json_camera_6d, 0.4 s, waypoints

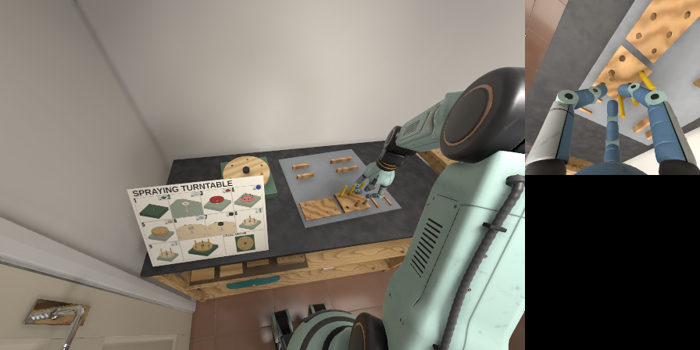R 411 67 698, 0 66 75, -31 -71 63, 19, tips 0 -17 147, 15 9 146, -15 9 146. Base. Camera 692, 0 -67 -74
{"arm": {"position": [0.411, 0.067, 0.698], "rotation": [-0.950, 0.237, -0.205, -0.313, -0.712, 0.628], "gripper": 0.019, "thumb": [0.000, -0.017, 0.147], "index": [0.015, 0.009, 0.146], "middle": [-0.015, 0.009, 0.146]}, "base": [0.000, 0.000, 0.000]}

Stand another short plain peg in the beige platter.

{"arm": {"position": [0.413, 0.076, 0.707], "rotation": [-0.949, 0.238, -0.205, -0.314, -0.711, 0.629], "gripper": 0.020, "thumb": [0.000, -0.018, 0.147], "index": [0.016, 0.009, 0.146], "middle": [-0.016, 0.009, 0.146]}, "base": [0.000, 0.000, 0.000]}
